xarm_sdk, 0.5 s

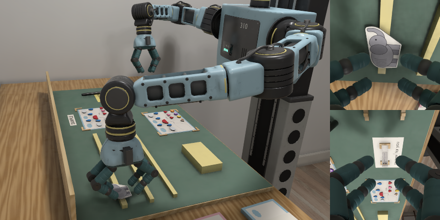R 337 -278 132, -1 26 -97, -100 0 0, 28, tips 19 -22 131, 19 22 131, -19 22 131, -19 -22 131. L 592 337 28, -1 12 -99, -100 -7 0, 32, tips 19 24 109, 19 -24 109, -19 -25 109, -19 24 109. Base. Camera 737 875 451, -36 -85 -37, -93 37 5
right.set_servo_cartesian([337.2, -277.5, 131.9, 179.8, 15.0, -89.8])
right.set_gripper_position(214)
right.move_thumb(18.8, -22.3, 131.3)
right.move_index(18.6, 22.0, 131.0)
right.move_middle(-18.6, 21.7, 131.3)
right.move_ring(-18.6, -21.7, 131.3)
left.set_servo_cartesian([592.2, 337.3, 28.1, 179.7, 6.8, -86.2])
left.set_gripper_position(247)
left.move_thumb(18.6, 24.3, 108.8)
left.move_index(18.6, -24.4, 109.4)
left.move_middle(-18.6, -24.7, 109.2)
left.move_ring(-18.6, 24.4, 109.2)
base.move(0.0, 0.0, 0.0)

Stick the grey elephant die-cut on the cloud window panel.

right.move_thumb(18.8, -22.7, 131.5)
right.move_index(18.6, 21.7, 130.9)
right.move_middle(-18.6, 21.6, 131.4)
right.move_ring(-18.6, -21.6, 131.3)
left.set_servo_cartesian([592.3, 337.2, 21.0, 179.8, 6.8, -86.3])
left.set_gripper_position(245)
left.move_thumb(18.6, 24.4, 108.8)
left.move_index(18.6, -24.5, 109.3)
left.move_middle(-18.6, -24.6, 109.0)
left.move_ring(-18.6, 24.5, 109.1)
base.move(0.0, 0.1, 0.0)
